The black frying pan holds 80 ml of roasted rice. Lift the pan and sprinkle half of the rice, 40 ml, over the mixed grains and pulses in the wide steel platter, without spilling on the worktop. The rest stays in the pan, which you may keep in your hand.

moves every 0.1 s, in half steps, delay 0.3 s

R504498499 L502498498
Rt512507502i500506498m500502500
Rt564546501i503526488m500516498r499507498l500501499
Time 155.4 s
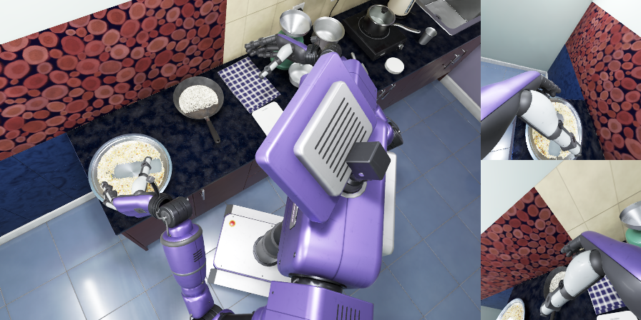C567 R548795502414540468473517595168t526481716i537682718m507683719r478684713l451681680e704814416 L416809361471546584582467546168t526518716i537318718m507317719r478316713l451319680e507832222

Rt600598476i506549471m500540492r498521493l495508495
Rt584639441i509557458m501559479r494551474l489518487
Rt513645419i507540467m501561465r493550471l482532473
Rt466601439i504520481m501533477r494539471l484528474
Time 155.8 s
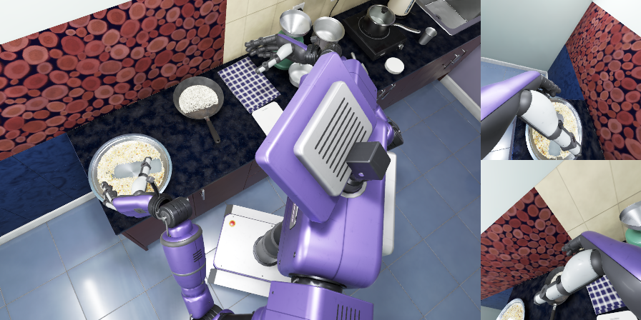C567 R547795502414540468473517595150t596529715i540707707m507704717r477693710l450680680e704814416 L416810361471546584582467546168t526518716i537318718m507317719r478316713l451319680e507832222

Rt468544474i501509490m500518483r497516486l490516484
Rt485510496i500501498m500505495l496506493
Rt500499501i498472514m500484512r501492506l499500499
Rt505495503i496430517m500437528r503459523l503483511
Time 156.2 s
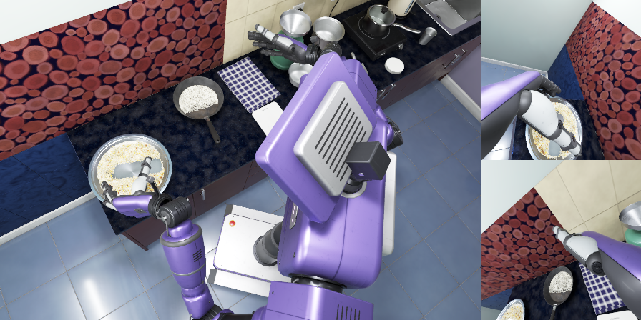C567 R548795502414540468473517595050t605677633i546743680m508762685r470749676l432711655e704814416 L416810361471546584582467546168t526518716i537318718m507317719r478316713l451319680e507832222

Rt507493504i496412500m501410515r506421520l508448520
Rt508492504i497436485m501416494r505419504l511426507
Rm500450487r503441489l508440494
Rr501472491l504468490
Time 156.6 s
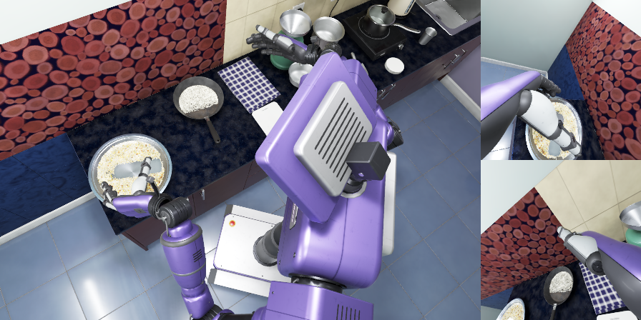C567 R548795502414540468472517595000t607672637i542669697m508698709r473701699l435687669e704814416 L416810361471546584582467546168t526518716i537318718m507317719r478316713l451319680e507832222

Rm500493498r501487495l502489497
Ri500499500r501493496l502493496
hold
R502498498
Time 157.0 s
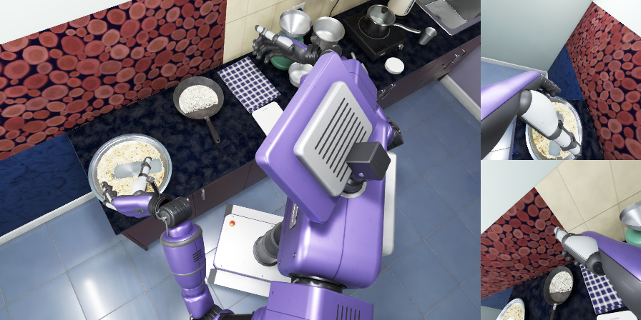C567 R548795502414540468473517595000t612667639i540641683m508648695r477641688l443625663e704814416 L416810361471546584582467546168t526518716i537318718m507317719r478316713l451319680e507832222

R496498497502498500500
R492498497502496502500
R488498498502496502500e485508548
R485496495504496503500e487504552
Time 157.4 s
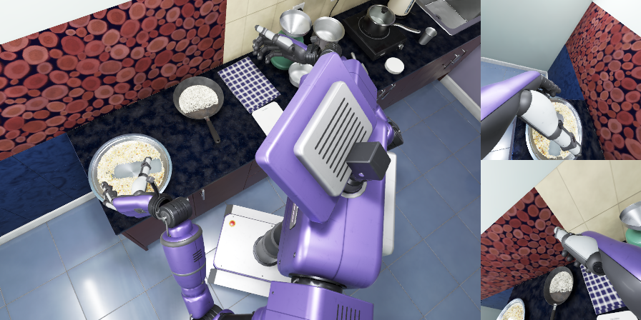C567 R547794502414540468472517595000t612667639i540641683m509648695r477637685l445620659e704814416 L416810361471546584582467546168t526518716i537318718m507317719r478316713l451319680e507832222

R481494493504494503500e484506556
R475494491504492503500e479508559
R471496491506492503500e479506563
R468494488506492503500e480506566
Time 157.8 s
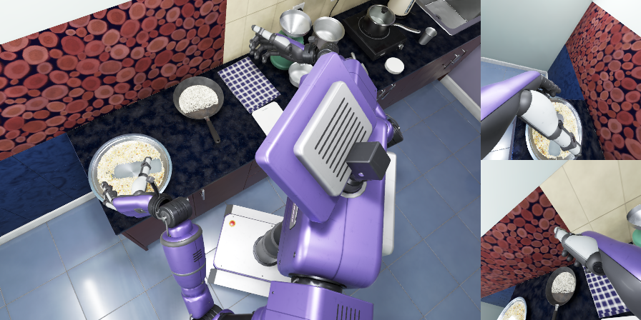C567 R543794501415539465468514594000t612667639i540641683m509648695r477637685l445620659e704813421 L416810361471546584582467546168t526518716i537318718m507317719r478316713l451319680e507832222

R466494486506490503500e478506567
R462492483507490505500e476504569
R458494482507490505500e475502573
R457496480508490503500e472502574
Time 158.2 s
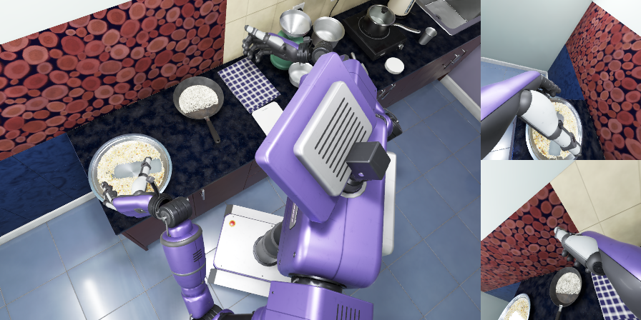C567 R535793498417539460460510591000t612667639i540641683m509648695r477637685l445620659e703812429 L416810361471546584582467546168t526518716i537318718m507317719r478316713l451319680e507832222

R457496478508488503500e470500576
R456496474509488506500e470498578
R454498472509488506500e467498580
R453500469507488505500e463496581
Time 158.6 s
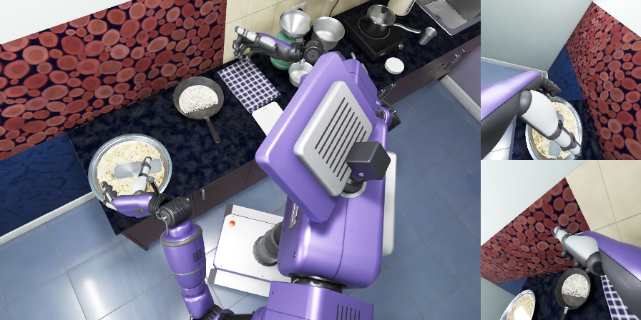C567 R525792494420539454451503587000t612667639i540641683m509648695r477637685l445620659e702809440 L416809361471546584582467546168t526518716i537318718m507317719r478316713l451319680e507832222

R451502467507488505500e461494582
R453504465509486504500e459492584
R454506461509486504500e457490584
R454506459509488504500e455488581
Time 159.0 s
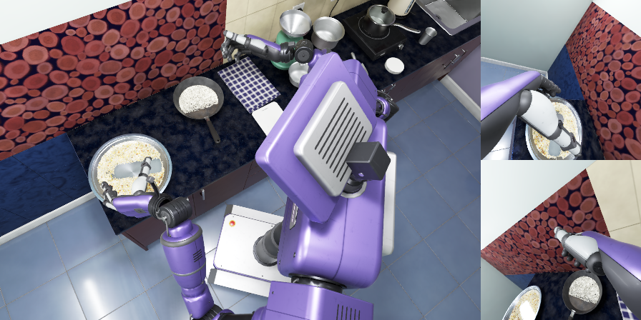C567 R514792487424539447442496581000t612667639i540641683m509648695r477637685l445620659e700805453 L416809361471546584582467546168t526518716i537318718m507317719r478316713l451319680e507832222

R457512458509488504500e453486581
R461514456509488504500e451486579
R463518457509486504500e449484578
R465520455509486504500e445482578
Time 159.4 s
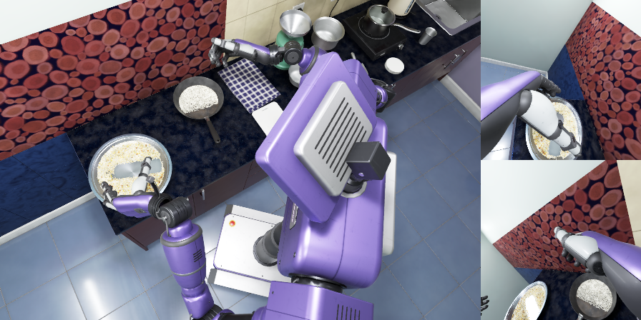C567 R503794478430541442433488573000t612667639i540641683m509648695r477637685l445620659e695799467 L416810361471546584582467547168t526518716i537318718m507317719r478316713l451319680e507832222

R467522456509488504500e444480575
R473526457510488502500e442480573
R477528457510488502500e441480569
R479530458510488500500e439478568
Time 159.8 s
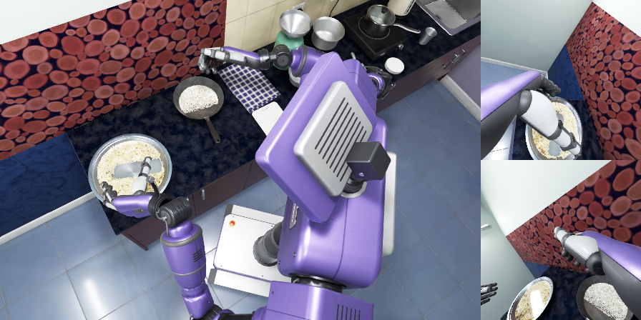C567 R494798468436543437425481563000t612667639i540641683m509648695r477637685l445620659e690792481 L416810361471546584582467547168t526518716i537318718m507317719r478316713l451319680e507832222

R483534460510488500500e437476566
R489536461510488500500e438478560
R492538464510490500500e439476558
R495538469510490500500
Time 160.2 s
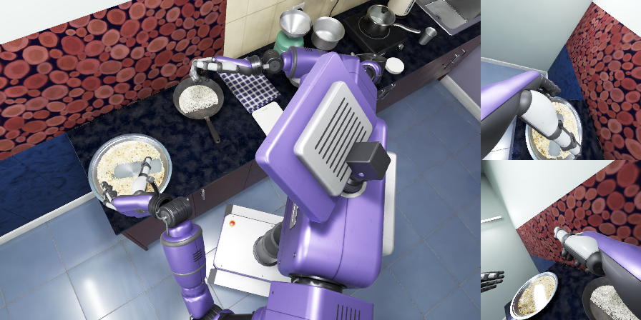C567 R488805458442547434419476554000t612667639i540641683m509648695r477637685l445620659e682783494 L416809361471546584582467547168t526518716i537318718m507317719r478316713l451319680e507832222

R499540471510490500500
R503542474510490500500e439478546
R506542477511490498500e439472546
R509542481511490498500
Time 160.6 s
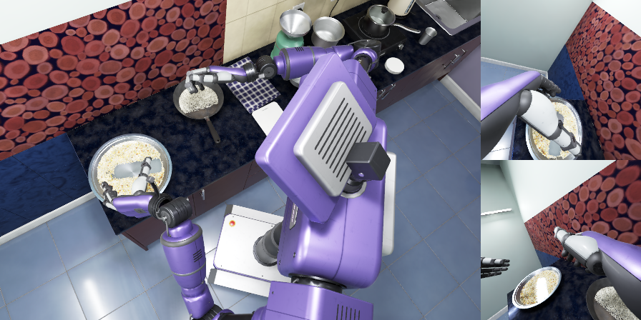C567 R486814451448552433415472545000t612667639i540641683m509648695r477637685l445620659e675774504 L416810361471546584582467546168t526518716i537318718m507317719r478316713l451319680e507832222

R511540486511492498500
R514540488511492498500
R516538491511492498500
R517538495511492498500
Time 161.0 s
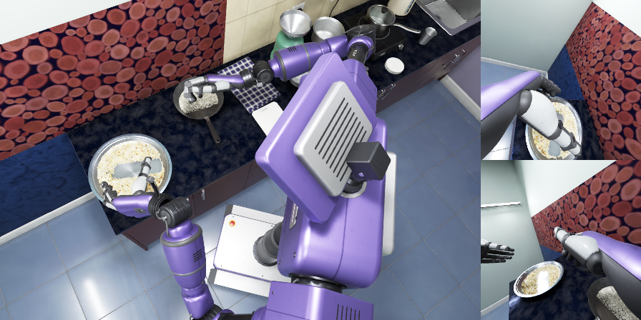C567 R486824445452557433412469536000t612667639i540641683m509648695r477637685l445620659e667764513 L416810361471546584582467546168t526518716i537318718m507317719r478316713l451319680e507832222

R517534497511492498500
R518530499511492498500
R521530498509494496500e453478524
R520526500509494497500e453480522
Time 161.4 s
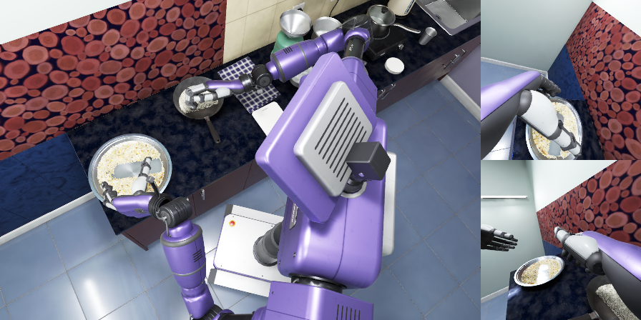C567 R488832444456562435410467529000t612667639i540641683m509648695r477637685l445620659e659756518 L416810361471546584582467546168t526518716i537318718m507317719r478316713l451319680e507832222

R520524502509494497500e454480520
R520520504509496497500e454476520
R520514502507496497500e454474520
R522514502507496497500e461482515
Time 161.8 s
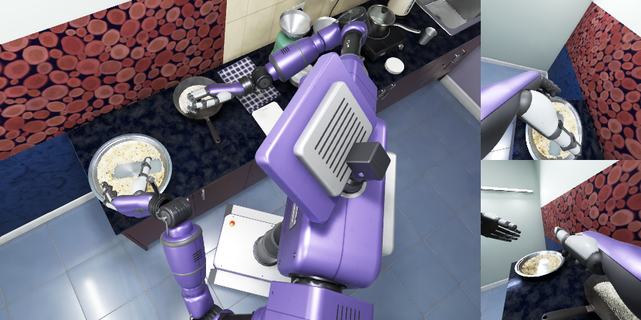C567 R491840444460567438409466523000t612667639i540641683m509648695r477637685l445620659e655751521 L416810361471546584582467546168t526518716i537318718m507317719r478316713l451319680e507832222

R519510505504496499500e461482515
R519506505504496499500
R517506505504496499500
R516502503
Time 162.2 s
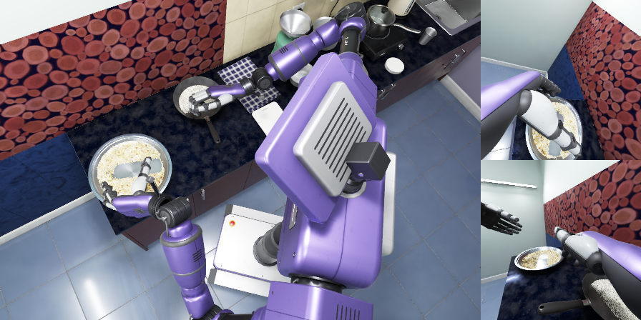C567 R494844445462570440408466519000t613667639i540641683m509648695r477637685l445620659e652747523 L416809361471546584582467546168t526518716i537318718m507317719r478316713l451319680e507832222

R514498502502498500500
R514496500
hold
hold
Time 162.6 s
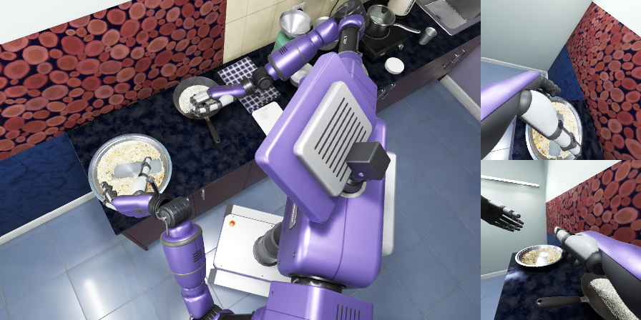C567 R495847446463572441408465516000t612667639i540641683m509648695r477637685l445620659e650745524 L416810361471546584582467546168t526518716i537318718m507317719r478316713l451319680e507832222

R512490500
hold
hold
hold
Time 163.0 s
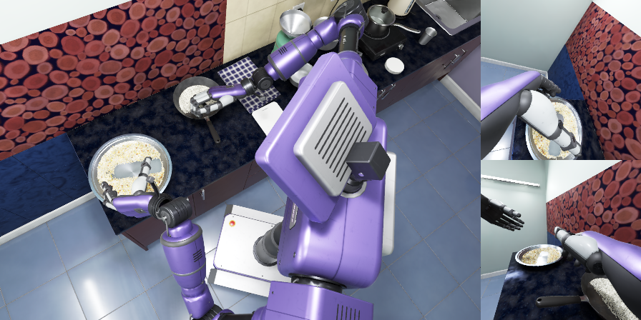C567 R495847445463572441408465516000t612667639i540641683m509648695r477637685l445620659e649744524 L416810361471546584582467546168t526518716i537318718m507317719r478316713l451319680e507832222

hold
hold
hold
R512492502502500500500
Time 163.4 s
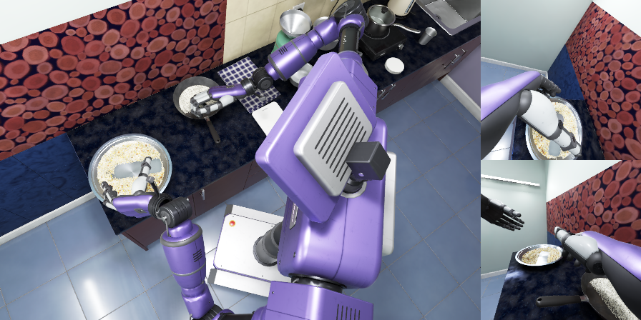C567 R495847445463572441408465516000t612667639i540641683m509648695r477637685l445620659e650744524 L416810361471546584582467546168t526518716i537318718m507317719r478316713l451319680e507832222

hold
R510492500500500502500
R510494500
R510494502500498502500
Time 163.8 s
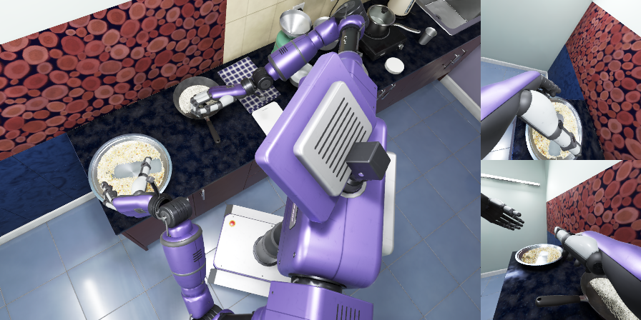C567 R495848446463573442408465516000t612667639i540641683m509648695r477637685l445620659e651745523 L416810361471546584582467546168t526518716i537318718m507317719r478316713l451319680e507832222

R512494502
R510492502502500502500
R479454513504498511500e438458519
R493474503501498506500e436466519
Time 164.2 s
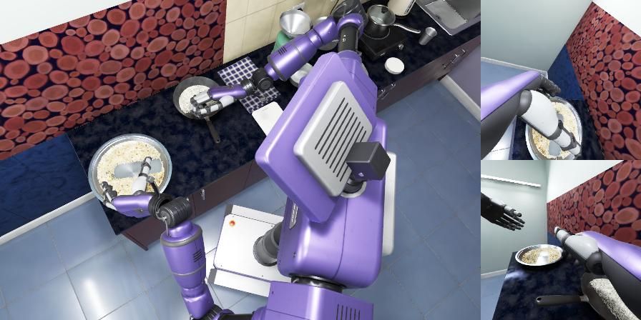C567 R495848446462572442408464515000t612667639i540641683m509648695r477637685l445620659e647743525 L416810361471546584582467546168t526518716i537318718m507317719r478316713l451319680e507832222

R523512498501498494500
R537526486501496494500
R524506492e531564487
R511492498502498502500e524550490
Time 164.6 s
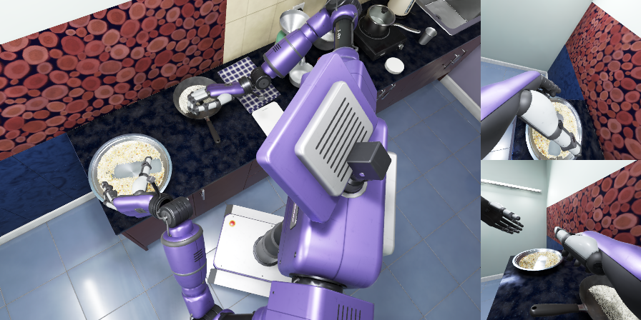C567 R493848446461572442409462514000t613667639i540641683m509648695r477637685l445621659e636734528 L415810361471546584582467547168t526519716i537318718m507317719r478316713l451319680e507832222

R503496494502498502500e520548491
R501500492502498502500e520556489
R505500493e514554490
R507500495502498502500
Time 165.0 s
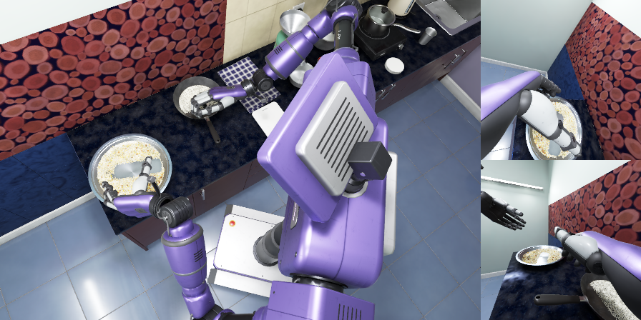C567 R495850446461572442409461513000t613667639i540640683m509648695r477637685l445621659e639737527 L416809361471546584582467547168t526519716i537318718m507317719r478316713l451319680e507832222

R505500495501498504500
R501504494501498504500e506554491
R503504494e503548492
R503502492501498504500e501544494
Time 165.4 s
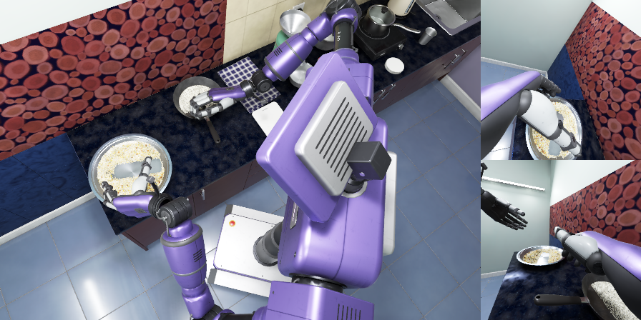C567 R494851445460571442410459511000t613667639i540640683m509648695r477637685l445621659e640741527 L416809361471546584582467546168t526519716i537318718m507317719r478316713l451319680e507832222

R505502493e499542494
R502502490501498504500e499544494
R504504491502496502500e495538495
R502502490503496505500e491540494
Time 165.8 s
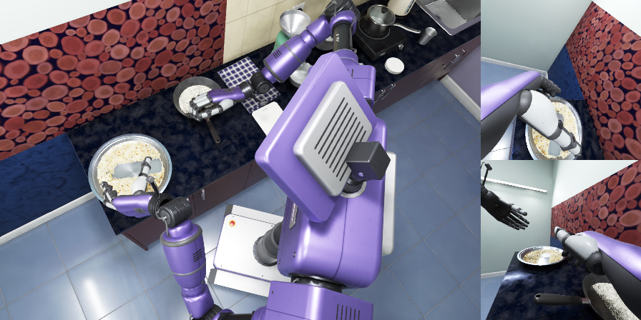C567 R493852444459571442411456510000t613667639i540640683m509648695r477637685l445621659e639744527 L416809361471546584582467546168t526519716i537318718m507317719r478316713l451319680e507832222

R504504491503496505500e493540495
R504504489e489536496 L504498499
R504504491502496502500e489534496
R502502490501496504500e487536496
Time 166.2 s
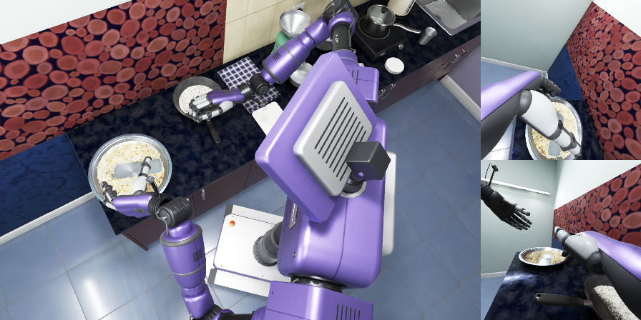C567 R493854442459570442412453506000t613667639i540640683m509648695r477637685l445621659e638746526 L416810361471546584582467546168t526519716i537318718m507317719r478316713l451319680e507832222

R504504489501496504500e484532497
R504504487501496504500e480534496
R502504486502494502500e482528499
R502504486502494502500e480528498
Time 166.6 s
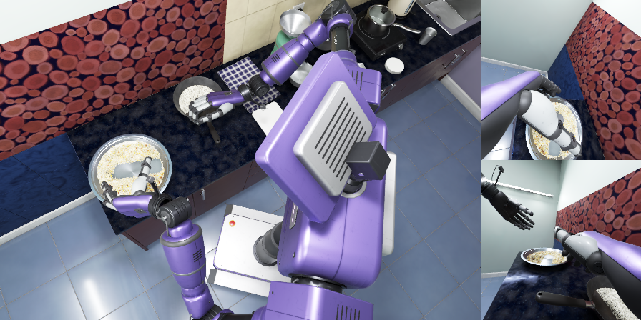C567 R493855440458570442413451503000t613667639i540640683m509648695r477637685l445621659e637748526 L416810361471546584582467546168t526519716i537318718m507317719r478316713l451319680e507832222

R502502488503496505500e480526498
R504504489504496503500e480524498
R504504487502494502500e478526498
R504504487502494502500e476526498
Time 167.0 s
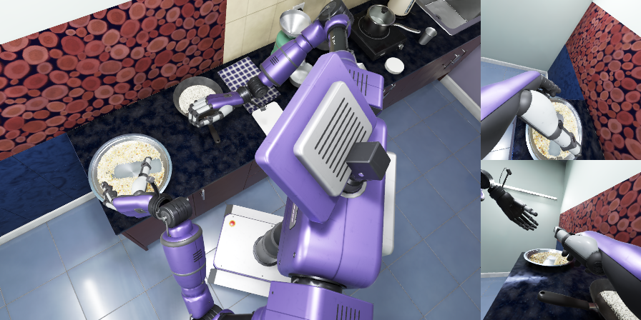C567 R492856438458570442415448499000t613667639i540640683m509648695r477637685l445621659e634749527 L416810361471546584582467546168t526519716i537318718m507317719r478316713l451319680e507832222

R504506489502494502500e476522500
R506504489502494502500e476520500
R506504489503494505500e476520500
R506504489503494505500e474520499
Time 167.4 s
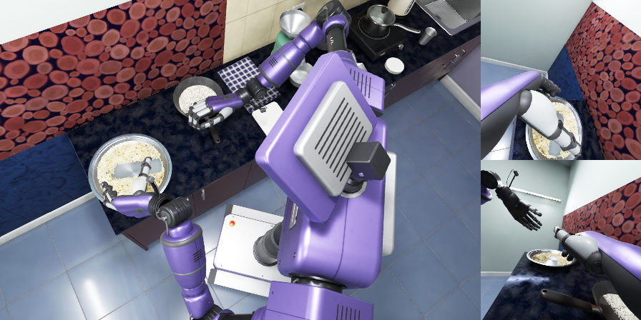C567 R493858436459570441416446495000t613667639i540640683m509648695r477637685l445621659e632750527 L416810361471546584582467546168t526519716i537318718m507317719r478316713l451319680e507832222

R504504489502494502500e474520499
R504504491502494502500e476518500
R506504491504494503500e471512501
R506504491504494503500
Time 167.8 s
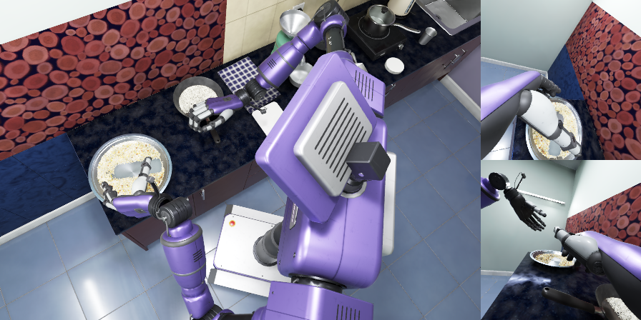C567 R493859434460569440418444490000t613667639i540640683m509648695r477637685l445621659e629751527 L416809361471546584582467546168t526519716i537318718m507317719r478316713l451319680e507832222

R506504491504492501500
R508506491502492500500e469512501
R505502493502494502500e467512500
R507502493504496503500e474512499
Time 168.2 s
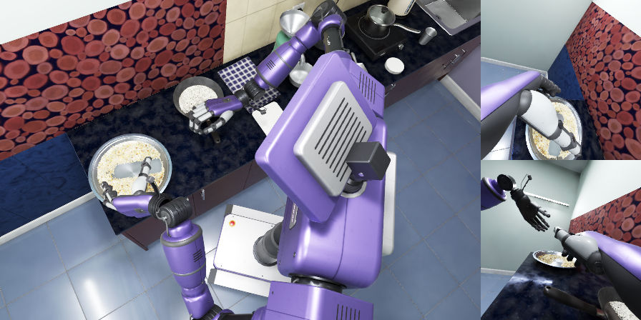C567 R494860432461570440420443484000t613667639i540640683m509648695r477637685l445621659e627751527 L416809361471546584582467546168t526519716i537318718m507317719r478316713l451319680e507832222

R508504491504494501500e476512500
R507502493502494502500e469510501
R507504495502494502500e469510501
R507504497502496500500e471506501
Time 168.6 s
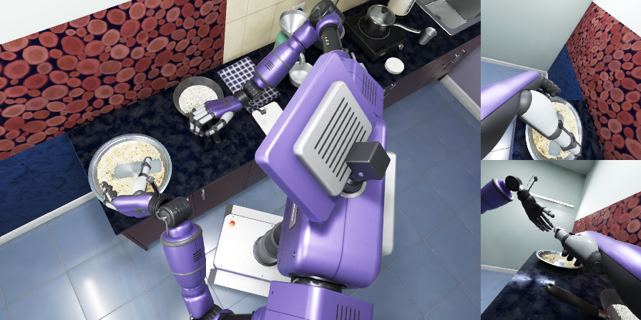C567 R495861431463571440421441480000t613667639i540640683m509648695r477637685l445621659e624750528 L416809361471546584582467546168t526519716i537318718m507317719r478316713l451319680e507832222

R507504497502494500500e473506501
R507502497504494501500e474510499
R509504497504496501500e474508499
R506502499502496502500e471506501
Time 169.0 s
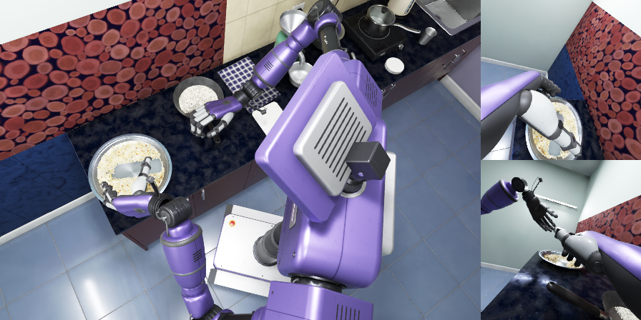C567 R496862430464571440423440476000t613667639i540640683m509648695r477637685l445621659e622750528 L416809361471546584582467546168t526519716i537318718m507317719r478316713l451319680e507832222

R506502499502496500500e472510499
R507502497502496500500e472510499
R507500497502496500500e474508499
R506502499502496500500e472510499
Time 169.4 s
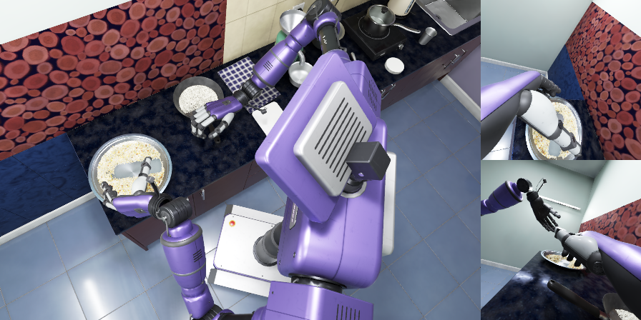C567 R497863430465572440425440472000t613667639i540640683m509648695r477637685l445621659e620749528 L416810361471546584582467546168t526519716i537318718m507317719r478316713l451319680e507832222

R506502499e472508499
R506502499502498500500e472508499
R504500499502498500500e474508499
R507500497502496500500e474508499
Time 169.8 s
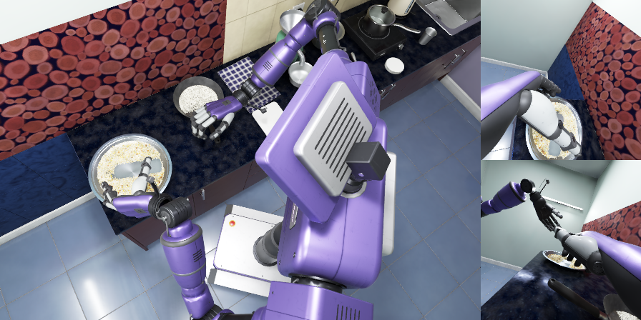C567 R498864430466573440426440470000t613667639i540640683m509648695r477637685l445621659e619748528 L416810361471546584582467546168t526519716i537318718m507317719r478316713l451319680e507832222

R504498499
hold
R504502499
hold
